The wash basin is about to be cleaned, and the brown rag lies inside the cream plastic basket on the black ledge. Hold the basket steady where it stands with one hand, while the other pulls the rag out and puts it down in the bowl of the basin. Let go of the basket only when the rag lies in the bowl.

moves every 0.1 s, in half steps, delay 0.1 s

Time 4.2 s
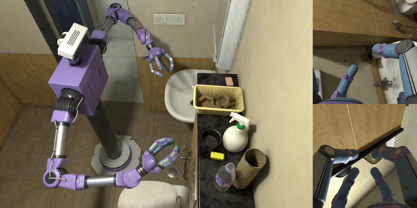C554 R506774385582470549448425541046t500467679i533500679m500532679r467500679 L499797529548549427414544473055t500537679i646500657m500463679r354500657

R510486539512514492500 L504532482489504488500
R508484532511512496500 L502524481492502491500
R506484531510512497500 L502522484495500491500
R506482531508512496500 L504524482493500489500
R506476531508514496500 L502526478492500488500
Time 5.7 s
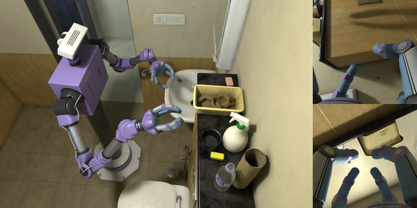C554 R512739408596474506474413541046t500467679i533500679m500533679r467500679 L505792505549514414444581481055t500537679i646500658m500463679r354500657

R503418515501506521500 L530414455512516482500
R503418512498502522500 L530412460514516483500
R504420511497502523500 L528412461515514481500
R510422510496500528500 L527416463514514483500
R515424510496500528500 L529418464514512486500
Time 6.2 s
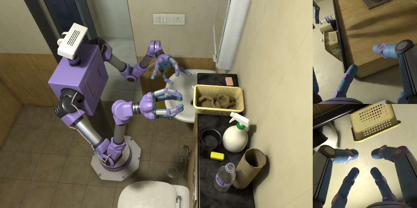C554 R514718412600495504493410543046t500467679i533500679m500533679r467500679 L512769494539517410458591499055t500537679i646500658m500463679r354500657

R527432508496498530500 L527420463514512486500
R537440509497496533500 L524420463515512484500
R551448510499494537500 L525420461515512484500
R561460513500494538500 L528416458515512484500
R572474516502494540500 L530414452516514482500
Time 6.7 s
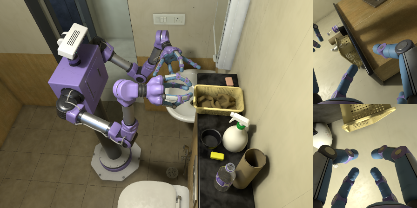C554 R525704415596525509519413545046t500467679i533500679m500533679r467500679 L519748483531525408472595516055t500537679i646500658m500463679r354500657

R576486517503494538500 L533416452519514482500
R576498517504494537500 L534422451519512482500
R572508516504494534500 L536430452518512484500
R567514515505494532500 L537440453518512484500
R561520510505496529500 L539450457518510484500
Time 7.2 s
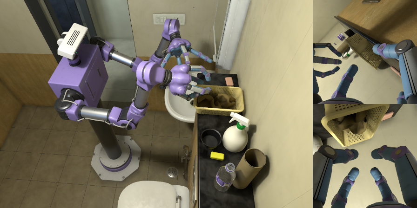C554 R543704420581556517544422545046t500467679i533500679m500533679r467500679 L528729470523537410490593536055t500537679i646500658m500463679r354500657

R558524508504498527500 L539456457517510485500
R552528503506498525500 L542466460517510488500
R547532499505498522500 L547476460517508488500
R535528495504500518500 L540486465514506488500
R521522493503502510500 L529494477509504492500
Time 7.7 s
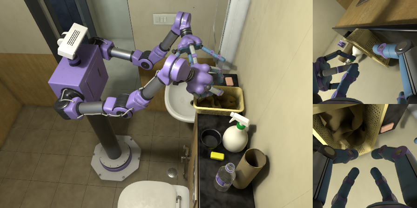C554 R555711422566572522559432544046t500467679i533500679m500533679r467500679 L538721460519549415505586551055t500537679i646500658m500463679r354500657

R509512495502502504500 L517500491504502495500
R508510493
R504504495 L504504501
L502502501498498499500
hold
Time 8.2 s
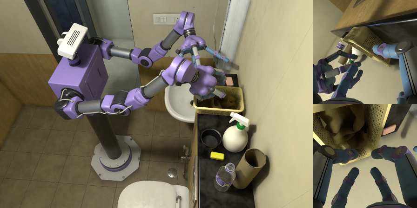C554 R556712422565573522561433543046t500467679i533500679m500533679r467500679 L540721458519550416507585552055t500537679i646500658m500463679r354500657

hold
hold
R501500498 L503504487t500495500m500505500
R505502497 L504510472
R508506493499502502500 L505516458t500495500m500505500
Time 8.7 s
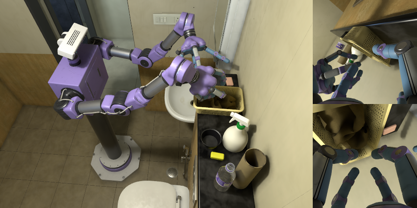C554 R557712421565573522561433543046t500467679i533500679m500533679r467500679 L541722456519550416507585552048t500534679i646500658m500466679r354500657

R511512493499504502500 L506520454t500495500m500506500
R515514494497504500500 L508522458500498500500t500495500m500505500
R519518495496504502500 L508520461t500495500m500506500
R520520498496504502500 L508516468t500495500m500506500
R520524501496506502500 L504512475t500495500m500506500
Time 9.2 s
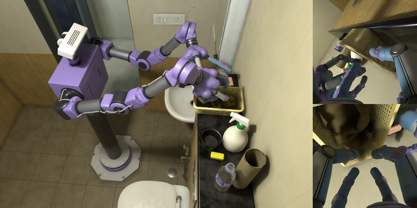C554 R560717420564575518564435542046t500467679i533500679m500533679r467500679 L543727445520550416507585552034t500526679i646500658m500473679r354500657

R523530500495506503500 L502510484t500495500m500506500
R524532501495506503500 L503508490t500495500m500506500
R522532502493506502500 Lt500495500m500506500
R520534501493504502500 Lt500495500m500506499
R518534499495504503500 Lt500495500m500506499
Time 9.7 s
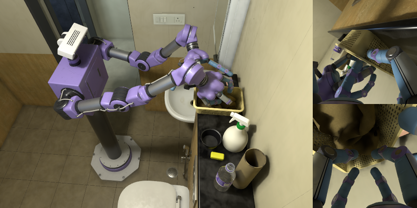C554 R566725420562577511567440542046t500467679i533500679m500533679r467500679 L543728442520550416507585552018t500519679i646500658m500481679r354500657

R516532500496504502500 Lt500495500m500506500
R513528500496502502500 Lt500495500m500505500
R511526499496502502500 Lt500495500m500505500
R507518501498502503500 Lt500495500m500506500
R506514502 Lt500495499m500501499
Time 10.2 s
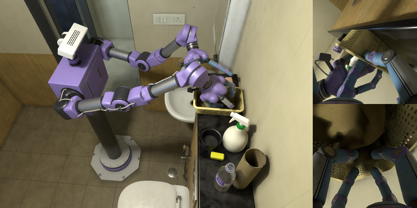C554 R569733419561579507570443543046t500467679i533500679m500533679r467500679 L543728442520550416507585552005t500512680i646500658m500487680r354500657

R504508501 Lt500497498i498500501m500506496r502500501
R503508500497500500500 Lt500497497i495500504m500508494r505500504
Li492500506r508500506
Lt500496498i492500506m500509496r508500506
Lt500495498i492500506r508500506
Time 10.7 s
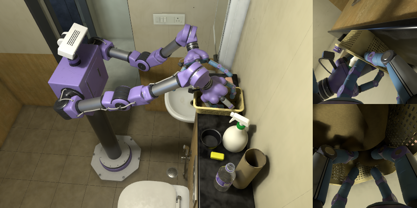C554 R570734420560580506570444543046t500467679i533500679m500533679r467500679 L543728442520550416507585552004t500511679i639500663m500488679r361500663

R501500498 Li493500505r507500505
Li494500504r506500504
Li494500504r506500504
Li494500504r506500504
Rt500505500i495500500m500495500r505500500
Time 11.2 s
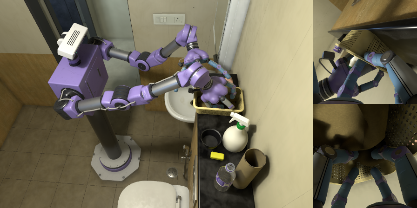C554 R570734419560580506570444543046t500467679i533500679m500533679r467500679 L543728442520550416507585552003t500511679i630500669m500488680r370500669

R502502501
R503504500t500505500i495500500m500495500r505500500
R503504500t500505500i494500500m500494500r506500500
Rt500505500i494500500m500494500r506500500
R502504501t500505500i494500500m500494500r506500500
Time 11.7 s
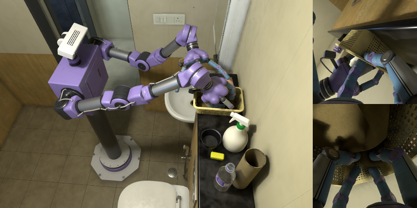C554 R570735419560580506570444543031t500475679i525500679m500525679r475500679 L543728442520550416507585552003t500511679i627500671m500488680r373500671

R503504500t500505500i494500500m500494500r506500500
R503506500t500505500i494500500m500494500r506500500
R503502500t500505500i494500500m500494500r506500500
R503504500t500505500i494500499m500494499r506500499
R502504501t500505500i493500499m500493499r506500499
